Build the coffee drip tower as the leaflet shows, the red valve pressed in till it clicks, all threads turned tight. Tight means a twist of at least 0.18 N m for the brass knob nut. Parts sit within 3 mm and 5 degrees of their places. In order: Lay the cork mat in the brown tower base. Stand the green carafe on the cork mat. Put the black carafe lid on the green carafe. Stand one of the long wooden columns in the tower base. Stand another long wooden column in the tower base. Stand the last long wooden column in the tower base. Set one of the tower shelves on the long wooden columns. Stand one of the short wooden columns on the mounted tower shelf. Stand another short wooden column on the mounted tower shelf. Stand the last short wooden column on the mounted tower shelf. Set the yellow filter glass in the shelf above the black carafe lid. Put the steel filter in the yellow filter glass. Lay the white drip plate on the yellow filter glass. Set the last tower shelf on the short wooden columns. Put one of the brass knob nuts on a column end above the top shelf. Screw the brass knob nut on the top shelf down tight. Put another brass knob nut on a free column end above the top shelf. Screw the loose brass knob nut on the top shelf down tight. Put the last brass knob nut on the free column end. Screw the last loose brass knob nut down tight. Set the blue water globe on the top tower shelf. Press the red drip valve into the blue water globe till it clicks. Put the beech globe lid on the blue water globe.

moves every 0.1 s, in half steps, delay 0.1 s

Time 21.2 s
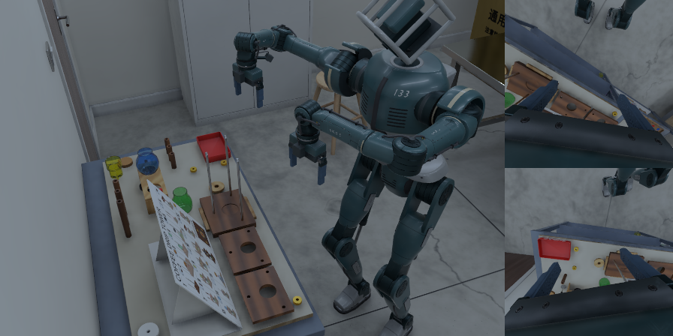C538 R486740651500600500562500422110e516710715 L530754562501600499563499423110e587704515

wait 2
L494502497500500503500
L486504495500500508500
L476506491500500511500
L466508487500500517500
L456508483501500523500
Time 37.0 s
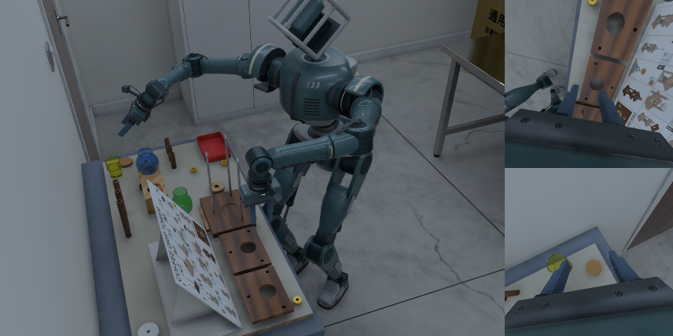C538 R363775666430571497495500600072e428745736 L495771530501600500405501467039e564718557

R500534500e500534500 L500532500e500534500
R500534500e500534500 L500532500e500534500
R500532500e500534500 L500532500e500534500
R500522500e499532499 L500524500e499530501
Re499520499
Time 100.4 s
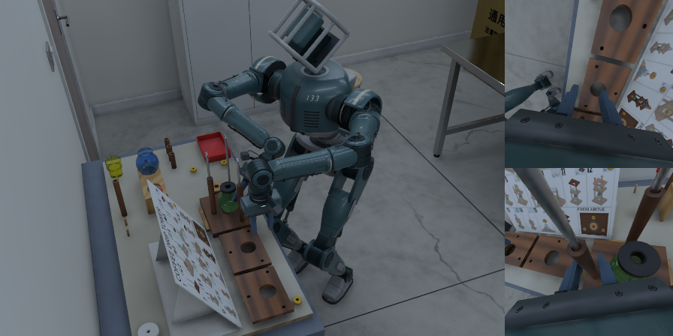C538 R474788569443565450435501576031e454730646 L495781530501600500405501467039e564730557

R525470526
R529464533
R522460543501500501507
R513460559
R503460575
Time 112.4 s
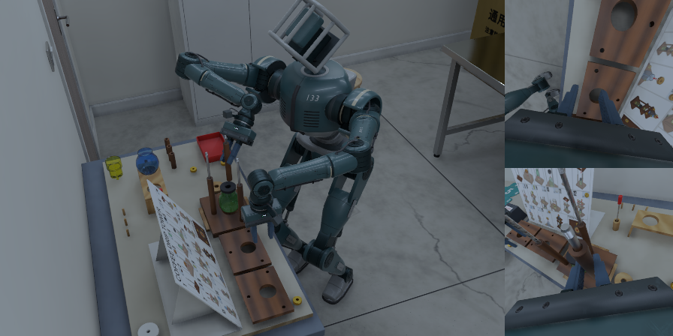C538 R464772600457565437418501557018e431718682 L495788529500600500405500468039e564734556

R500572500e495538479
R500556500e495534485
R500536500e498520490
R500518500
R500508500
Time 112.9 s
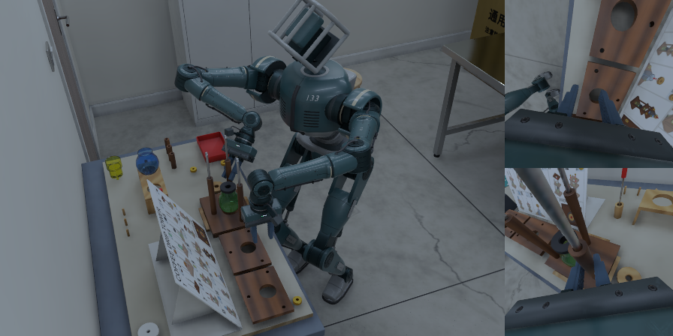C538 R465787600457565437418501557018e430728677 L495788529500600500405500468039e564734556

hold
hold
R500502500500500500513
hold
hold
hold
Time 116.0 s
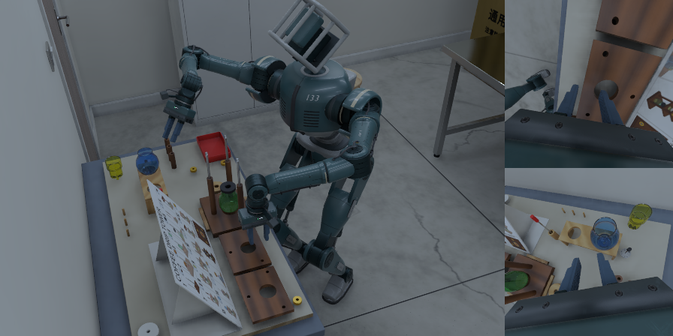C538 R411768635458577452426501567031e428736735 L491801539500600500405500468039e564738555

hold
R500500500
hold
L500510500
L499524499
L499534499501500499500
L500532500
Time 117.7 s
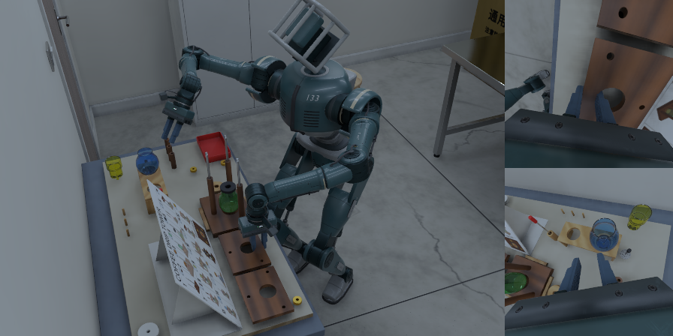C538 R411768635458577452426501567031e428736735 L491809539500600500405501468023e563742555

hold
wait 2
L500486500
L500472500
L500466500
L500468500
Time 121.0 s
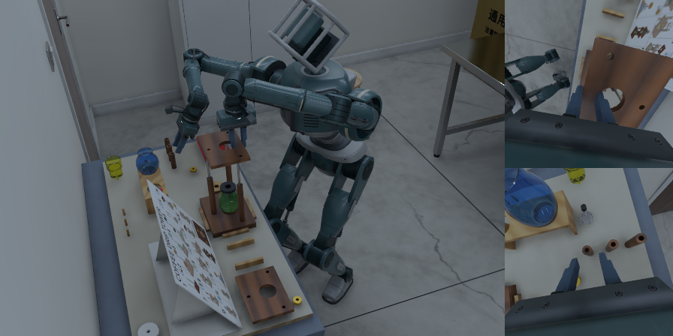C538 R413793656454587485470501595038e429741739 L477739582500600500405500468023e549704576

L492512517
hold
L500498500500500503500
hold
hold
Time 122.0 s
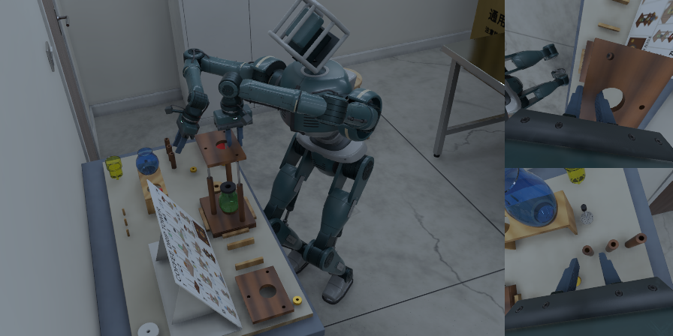C538 R413793656454587485470501595038e429741739 L475743587499600500405500468023e547705576

L500508500
hold
L500502500
hold
hold
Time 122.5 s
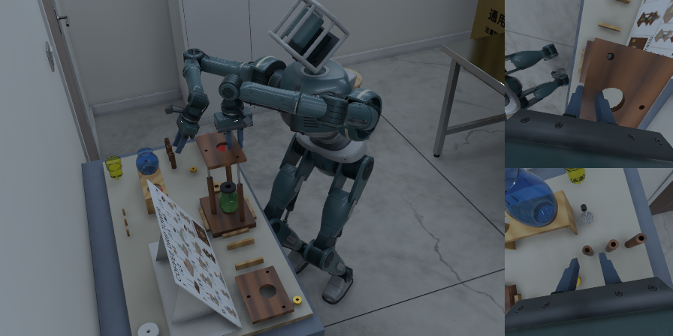C538 R413793656454587485470501595038e429741739 L475745587500600500405500468023e548706575

L500500497501500501500
L500502497504500501500
L503504500
L504502504
L500502506
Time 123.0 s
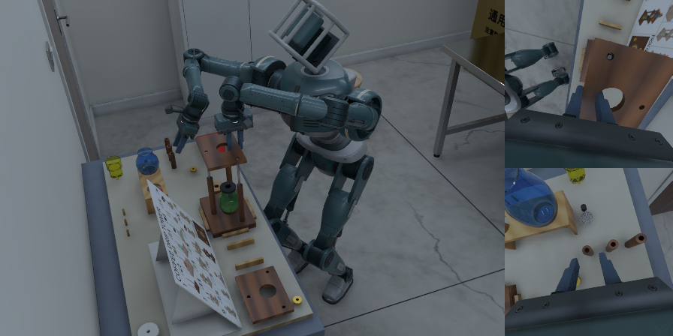C538 R413793656454587485470501595038e429741739 L475746587499600502405500468023e548707574

L496502504
L494502500
L494502497
L500502497
L504502496
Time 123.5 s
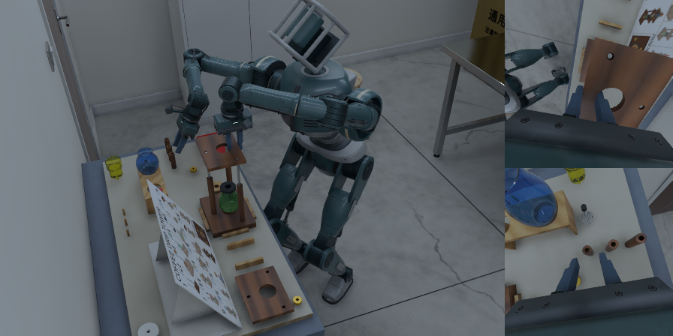C538 R413793656454587485470501595038e429741739 L475747588499600502405500468023e547707574

L504502498
L504502504
L500502503497500500500
L497502500496500499500
hold
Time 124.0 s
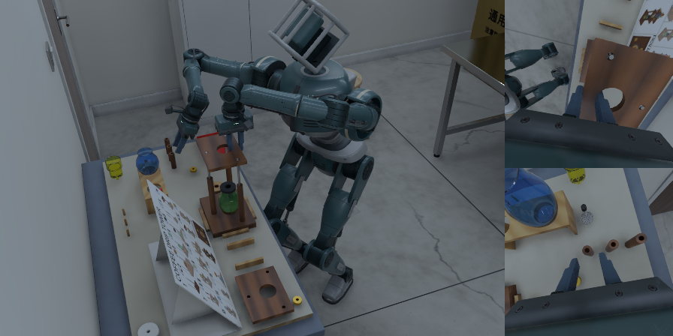C538 R413793656454587485470501595038e429741739 L475747587499600502405500468023e548707574

L500500500
hold
hold
L500522500
L500548500
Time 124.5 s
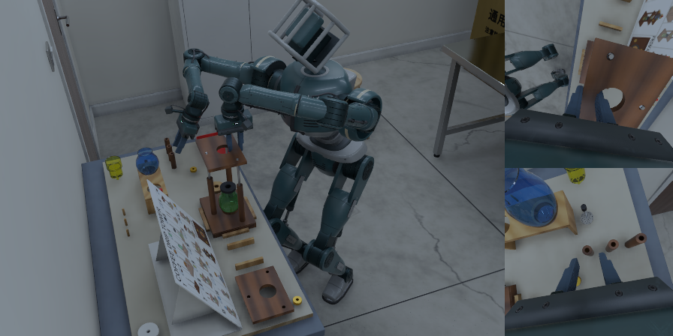C538 R413793656454587485470501595038e429741739 L475748588500600500405500468023e548707574

L499568499
L500574500
L500566500
L500552500
L500532500
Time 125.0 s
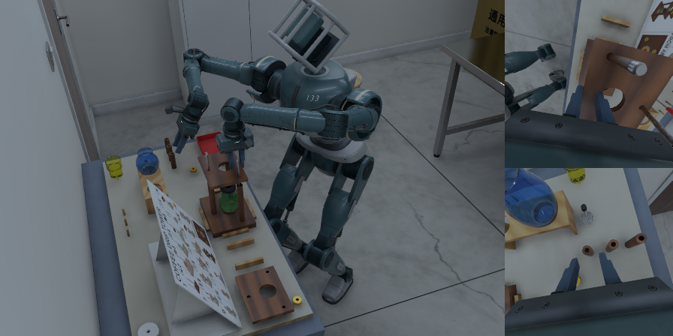C538 R413793656454587485470501595038e429741739 L475766587500600500405500468023e548714570

L500518500
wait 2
L500500500
hold
R499502499 L500500500500500500513
R487516496500500503500
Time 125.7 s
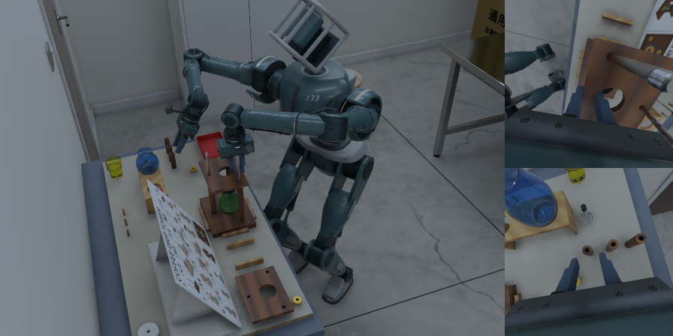C538 R413793656454587485470501595038e429741739 L475770587500600500405500468023e548716569

R476530491 L500498500
R476534491 L500482500
R480532492 L501464499
R487522496 L511460497
R494512497500500500472 L525466488
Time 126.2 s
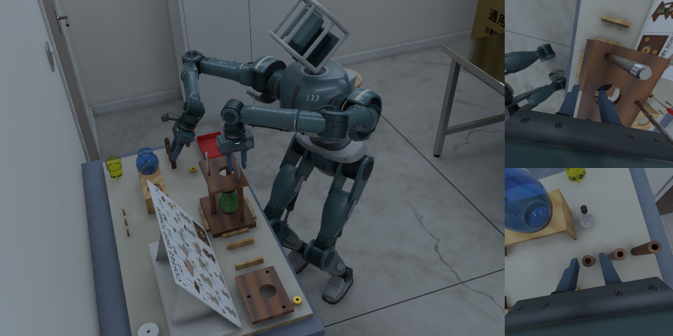C538 R408801654453587485469500595038e428743737 L475765587500600500405500468036e548714569

L547472473
R500502500 L567478461
R500500500 L564484450
L552488436
L538494420e545504485
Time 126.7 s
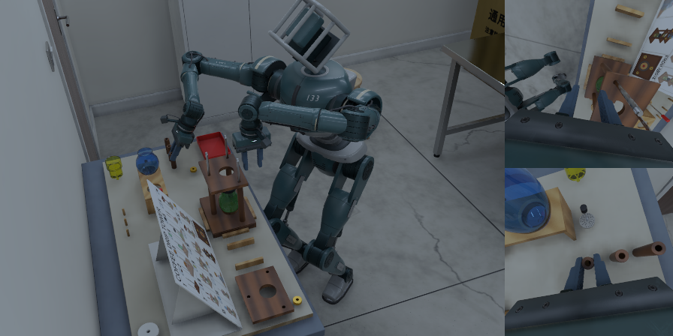C538 R408802654453587485470500595019e428743737 L490758577499600501405500468036e562712564

L527496405
L520500398499500499500
L513504396
L506506395
L502508397
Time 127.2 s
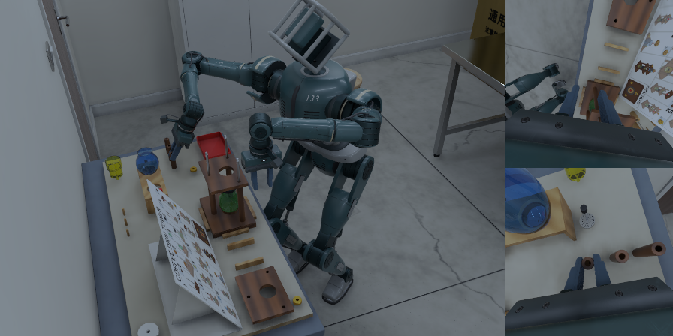C538 R407802654453587485470500595019e428743737 L496758551500600501405500468036e569715561

L498514404
L494518417
L492522445
L492522473
L496514490
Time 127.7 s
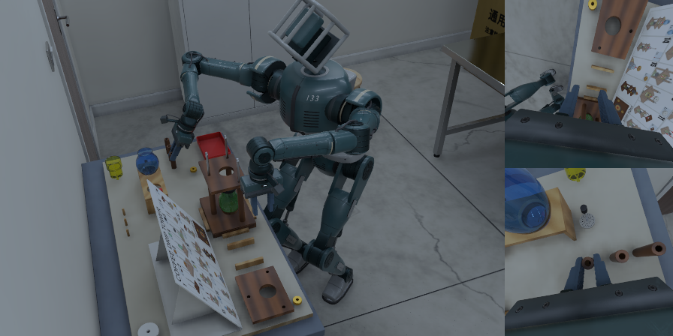C538 R407802654453587485470500595019e428743737 L495762530500600501405500468036e563720560

hold
hold
R500482500
R500462500
R503454497
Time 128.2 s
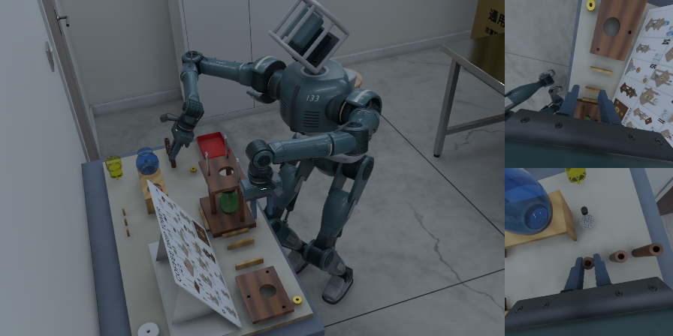C538 R407799654453587485470500595019e428743737 L495764529500600500405500468036e562721560

R508458491
R521454473
R533450454e485466449
R540444441e483458434
R545438435e485456425
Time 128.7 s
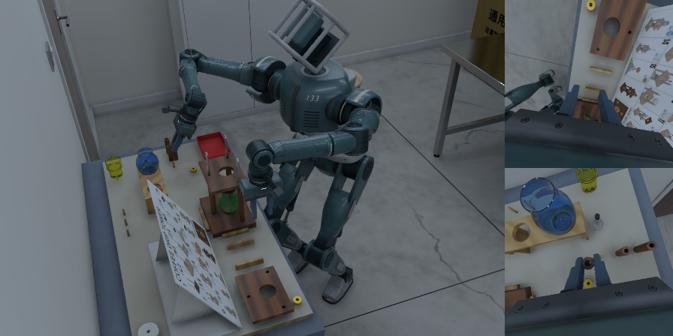C538 R413786647453587485470500595019e426738731 L495763529500600500405500468036e562721560

R546436434500498500500e491458422
R546436434500496500500e498456424
R546436434500494500500e504456426
R548434432500490500500e509454429
R544434434500490500500
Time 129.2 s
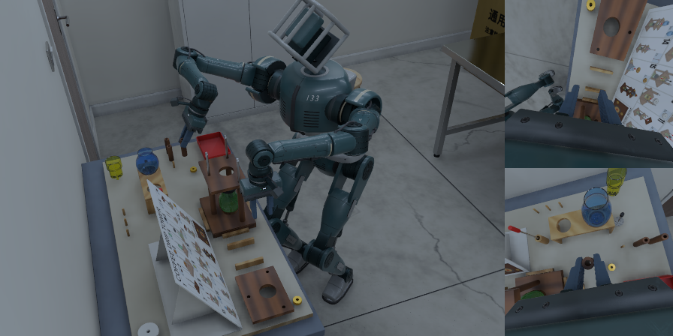C538 R426768628453587483466500594019e425726710 L495763529500600500405500468036e562721560

R544434434500490500500
R546436434500488500500
R546434431497488500500
R544436434499488501500
R544436434500488500500
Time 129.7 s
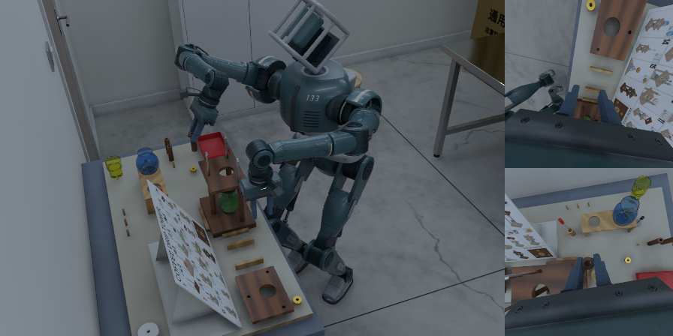C538 R438750610456587478457500590019e430715691 L495763529500600500405500468036e562721560

R545436432500488500500
R546436431500490500500
R546438431497490500500
R542444435497490500500
R534454450
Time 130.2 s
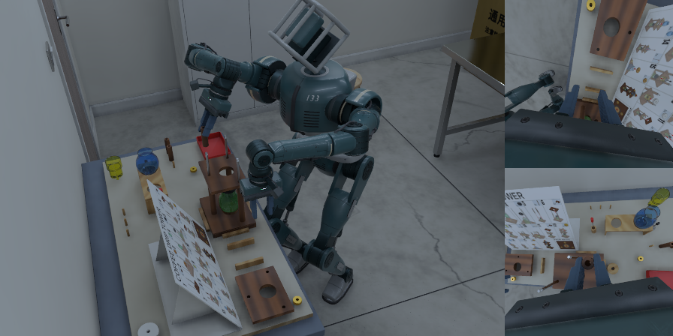C538 R450733591458587474447501585019e442706673 L495763529500600500405500468036e562721560

R525468465
R512484481
hold
R497500500500498500500
hold
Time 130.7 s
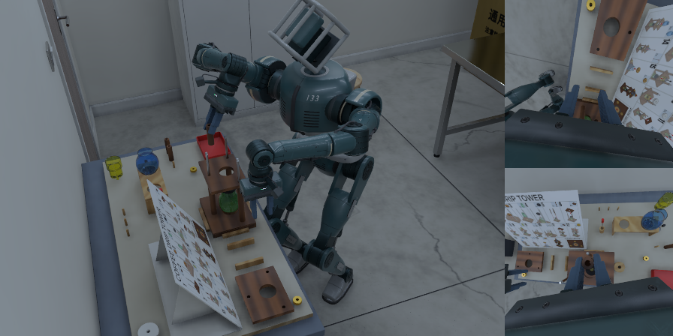C538 R455727585459587473446501584019e450703665 L495763529500600500405500468036e562721560

hold
R490504485503500497500
R478508474503502494500
R478512474503500494500
R485514483503500497500
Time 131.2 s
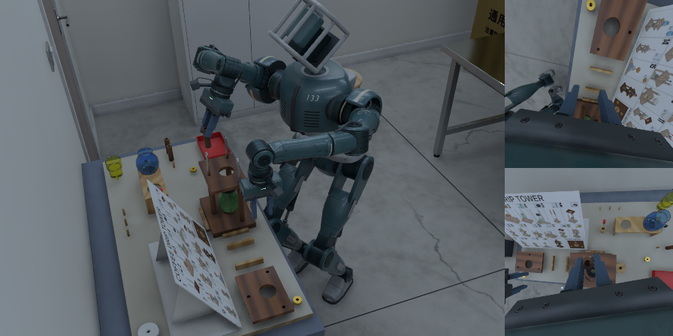C538 R452728582461588474446501584019e451704663 L495763529500600500405500468036e562721560

R494512492501500499500
R498512496
R500512500
R499512501
R500510500
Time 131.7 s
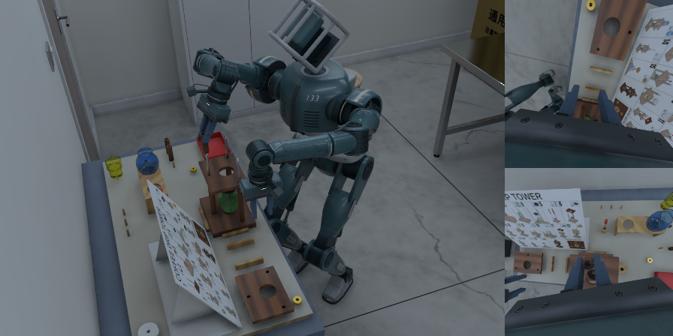C538 R450731579462589475446500584019e451706661 L495763529500600500405500468036e562721560

R500510500
hold
hold
hold
R499504499
R497510497
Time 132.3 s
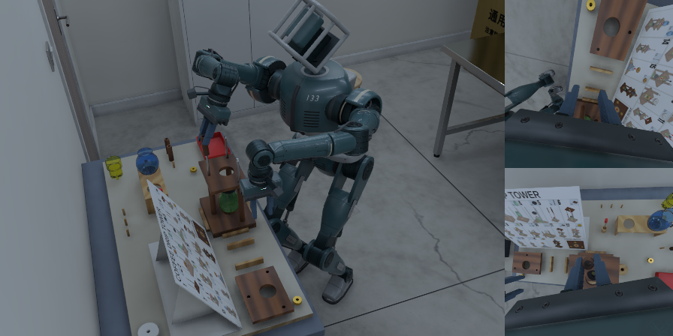C538 R450733579462589475446501584019e450707662 L495763529500600500405500468036e562721560

R501510501
R506506503
R506506503499500501500
R504506501497500503500
R503506500499500501500
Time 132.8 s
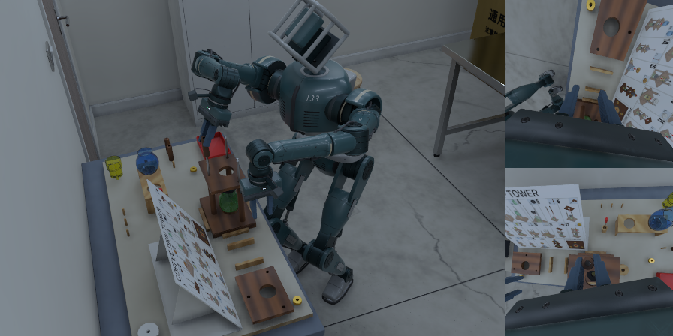C538 R451735580461589474446501584019e449707662 L495763529500600500405500468036e562721560

hold
hold
hold
R501518501499500501500
R501540501497500503500e487508507
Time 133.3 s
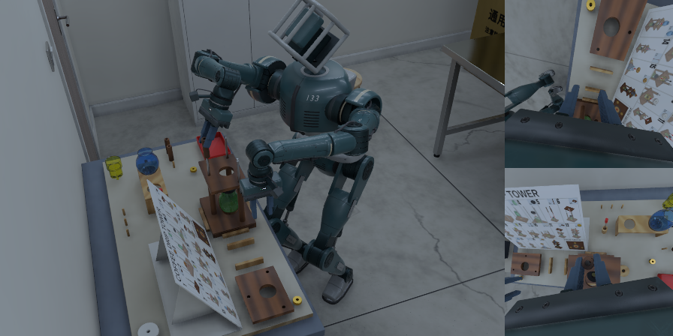C538 R451736580460588474446501584019e449708662 L495763529500600500405500468036e562721560

R500560500497500503500
R500568500
R500560500
R500542500
R500526500
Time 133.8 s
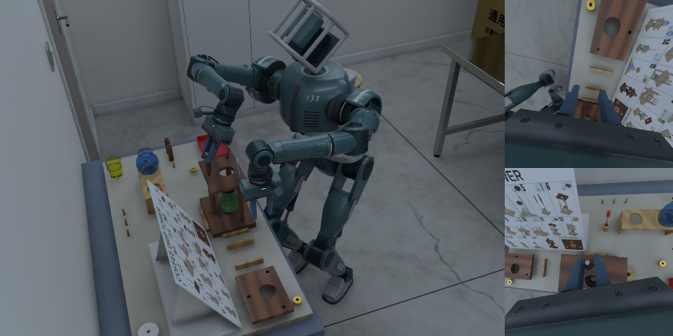C538 R451752580459587472446501584019e444712663 L495763529500600500405500468036e562721560

R500516500
hold
R500504500
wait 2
R500504500503500500512
hold
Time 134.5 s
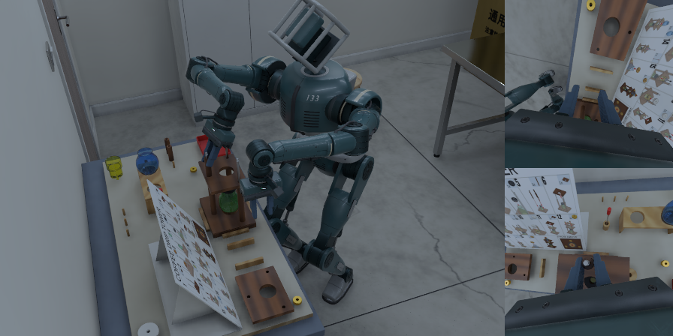C538 R451755580459587472446501584019e444714663 L495763529500600500405500468036e562721560

R500502500500500500500
hold
R504490504
R512476508
R517460514
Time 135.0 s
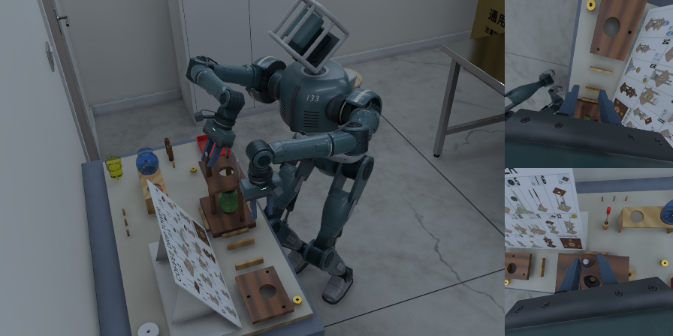C538 R452754580459587473446501584031e444714663 L495763529500600500405500468036e562721560

R523452519
R518460528500500500507
R507472537
R490492548
R478510561500502500500
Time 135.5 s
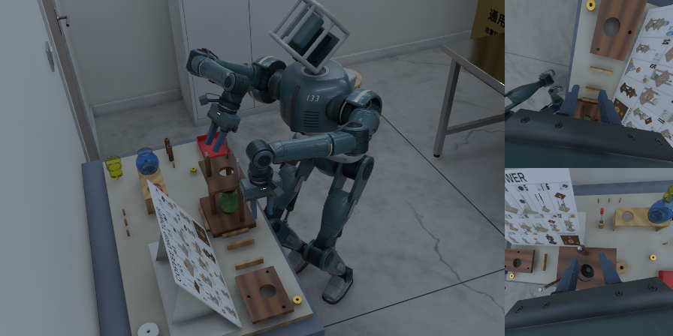C538 R456744587458587472446501584038e444709667 L495763529500600500405500468036e562721560

R465528572501508499500
R457540575501518499500
R451550575500526500500
R448554575501530501500
R450554573503532500500e474520553
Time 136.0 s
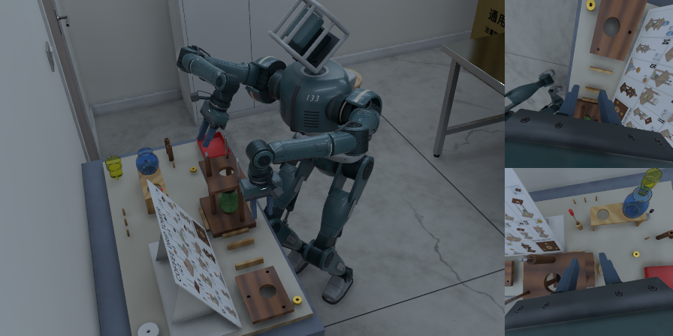C538 R444754608455587479459501591038e434713683 L495763529500600500405500468036e562721560

R451554572501534499500e477520553
R451554575500534500500
R450556576500534500500
R451552578501534499500
R453550579501534499500
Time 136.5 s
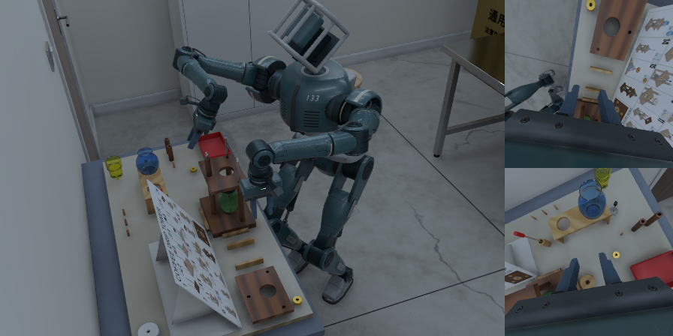C538 R431769628451587494490501599038e427720698 L495763529500600500405500468036e562721560

R454550580500532500500
R457550580501530501500e494528561
R460548580501526501500
R458548582500520500500
R460548577501512499500
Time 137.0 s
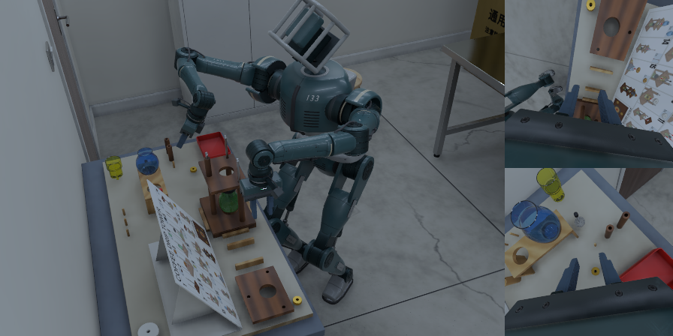C538 R418782651451587508518500598038e424729716 L495763529500600500405500468036e562721560

R462544572
R468538557500502500500
R477528533
R488518516
hold
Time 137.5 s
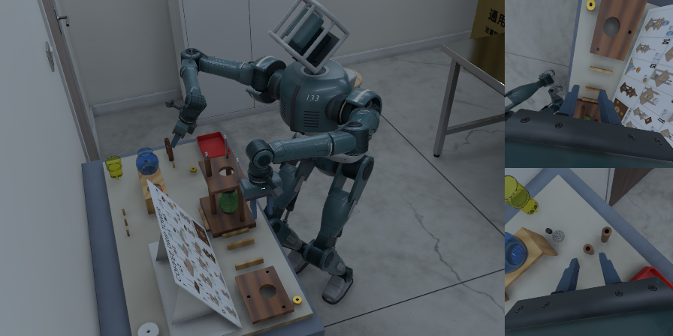C538 R410793666452587510522500598038e427738734 L495763529500600500405500468036e562721560

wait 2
R500500500
R497502500
R484516502
R475530503
R473536505
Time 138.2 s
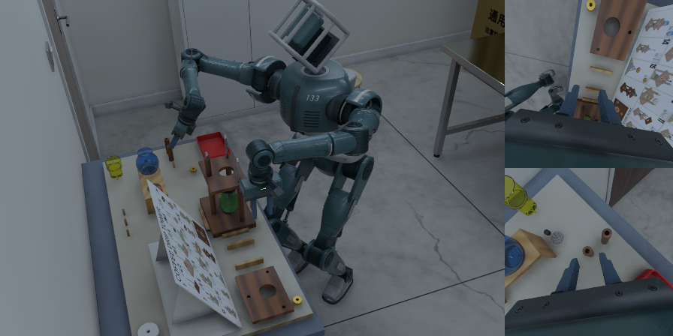C538 R409793666452587510522500598038e427739735 L495763529500600500405500468036e562721560

R479534505
R486524503
R493512502
R497504500
hold
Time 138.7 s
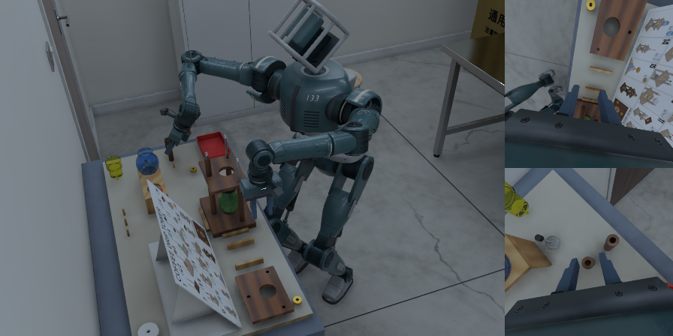C538 R403802667452587511522500598038e427742736 L495763529500600500405500468036e562721560

R500500500501498501472
R500500500
R500500500500500500500
hold
hold
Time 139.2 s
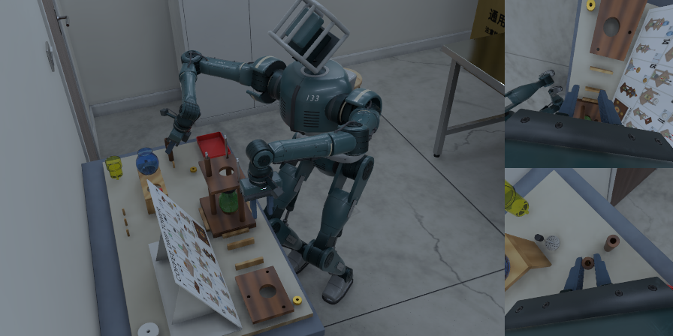C538 R403802667451587511521500598019e427742735 L495763529500600500405500468036e562721560

hold
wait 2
R500480500e501488499
R501460499
R504454496
R511458488
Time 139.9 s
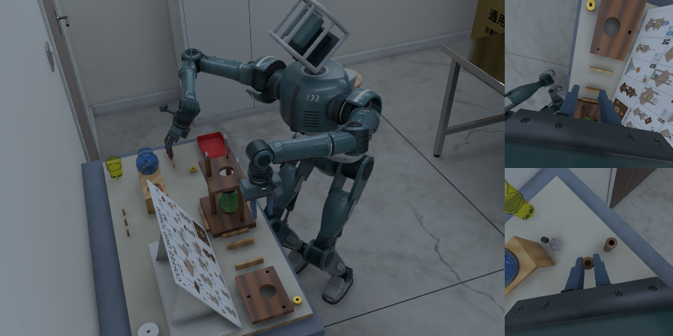C538 R403796667451587511521500598018e428740736 L495763529500600500405500468036e562721560

R526456467500498500500
R542452447500494500500
R552450434500488500500
R557448425500482500500e490460430
R559450424500478500500e495454429
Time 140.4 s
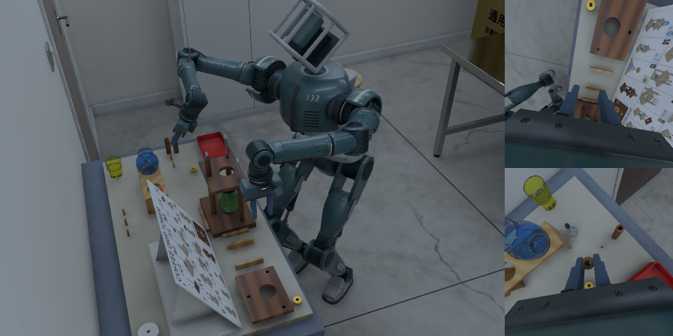C538 R413783655451587508515500599018e425734726 L495763529500600500405500468036e562721560

R557448422500476500500
R557448422500474500500
R556448424500474500500
R557446422499472499500
R557446422499472499500e520460436
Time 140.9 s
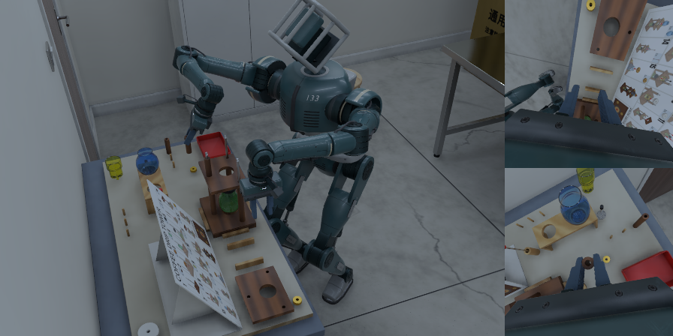C538 R429769633450587496491499600018e425723706 L495763529500600500405500468036e562721560

R555446422500472500500
R553444424499470501500
R552442425499470501500
R555442425500472500500
R557444425500472500500
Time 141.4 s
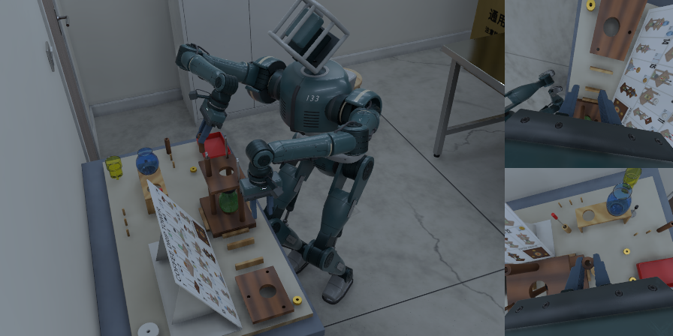C538 R444753612453587482464500593018e432713688 L495763529500600500405500468036e562721560

R560446425500472500500
R560446428499472499500
R560446428497472500500
R563448428499474501500e554474446
R565450429500476500500e559474446
